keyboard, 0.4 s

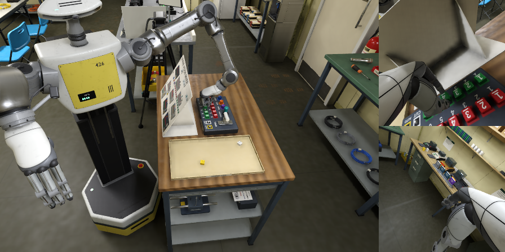R -299 476 312, 0 100 0, 57 0 -82, 104, tips 9 -10 133, 25 112 135, 7 113 135, -11 113 131. L 117 827 1049, -5 100 0, 99 5 13, 5, tips 16 -34 134, 17 -64 136, 7 -49 68, -11 -46 61. Base. Camera 899, 2 69 73, 100 -3 0

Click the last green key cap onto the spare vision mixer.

L> a1 f2 w1 x5
